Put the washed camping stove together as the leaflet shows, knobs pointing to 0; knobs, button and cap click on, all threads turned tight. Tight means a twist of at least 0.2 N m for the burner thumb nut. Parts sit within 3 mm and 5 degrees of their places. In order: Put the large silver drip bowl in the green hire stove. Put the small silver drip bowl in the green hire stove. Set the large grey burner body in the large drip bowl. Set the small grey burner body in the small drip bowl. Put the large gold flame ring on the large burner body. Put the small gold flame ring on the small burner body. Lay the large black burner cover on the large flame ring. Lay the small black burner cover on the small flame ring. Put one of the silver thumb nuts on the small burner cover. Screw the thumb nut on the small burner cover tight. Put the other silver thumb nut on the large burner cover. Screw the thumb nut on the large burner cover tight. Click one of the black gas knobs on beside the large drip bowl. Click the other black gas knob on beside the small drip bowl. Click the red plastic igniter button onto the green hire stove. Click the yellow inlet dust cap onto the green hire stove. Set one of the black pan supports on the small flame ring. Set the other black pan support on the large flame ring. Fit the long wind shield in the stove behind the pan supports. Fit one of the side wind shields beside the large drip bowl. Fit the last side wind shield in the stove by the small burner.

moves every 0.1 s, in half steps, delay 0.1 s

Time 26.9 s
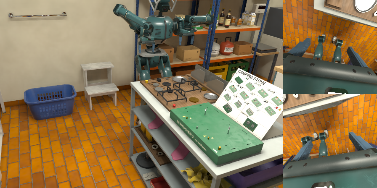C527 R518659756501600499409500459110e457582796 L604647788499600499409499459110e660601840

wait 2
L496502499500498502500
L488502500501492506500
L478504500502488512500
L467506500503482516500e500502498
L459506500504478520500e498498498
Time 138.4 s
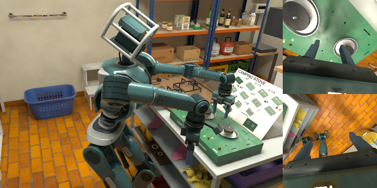C527 R553659438501600500474501403110e484582416 L613677548500600500573500431060e578639613

L454500609
L452500611
L454500609
L454500609
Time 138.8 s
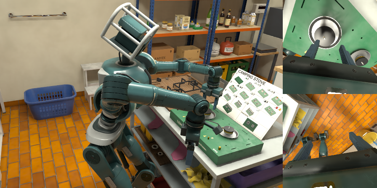C527 R553659438501600500474501403110e484582416 L604677571501600500573500432060e567639634

L454500609
L453498607
L453498607
L453500607
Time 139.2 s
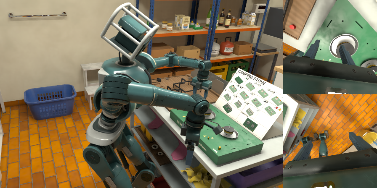C527 R553659438501600500474501403110e484582416 L594677594500600500573500431060e549635652

L455498606
L455498606
L455498606
L455498606
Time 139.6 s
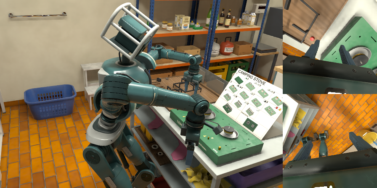C527 R553659438501600500474501403110e484582416 L585677616500600500573500431060e527626663

L455498606e396460518
L453498607e400466509
L455498606500498500500e407470502
L456500608e416472496
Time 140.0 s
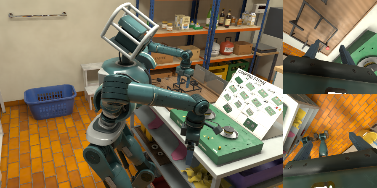C527 R553659438501600500474501403110e484582416 L576676638500600500573500432060e505618666

L456500608
L455498606
L455498606
L456498608
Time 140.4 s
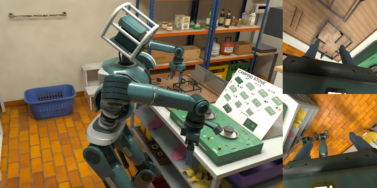C527 R553659438501600500474501403110e484582416 L566676661500600500573500432060e491613664

L455498606
L455498606e472502493
L455498606e479508496
L455498606
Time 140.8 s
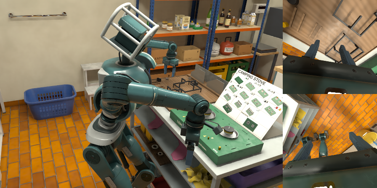C527 R553659438501600500474501403110e484582416 L557676683500600500573500432060e485613662

L454498609
L454500609
L455500606
L457498606
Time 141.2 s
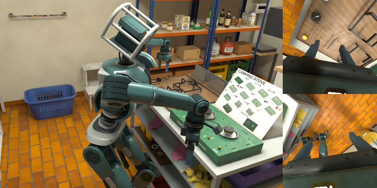C527 R553659438501600500474501403110e484582416 L547675705500600500573499432060e486615662

L459498604
L461498595
L470498575
L480500555
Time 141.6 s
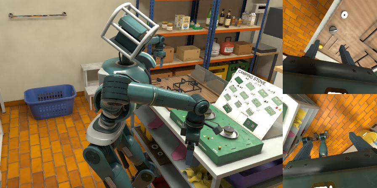C527 R553659438501600500474501403110e484582416 L539675725501600499573499432060e494617665

L491500528
hold
hold
hold
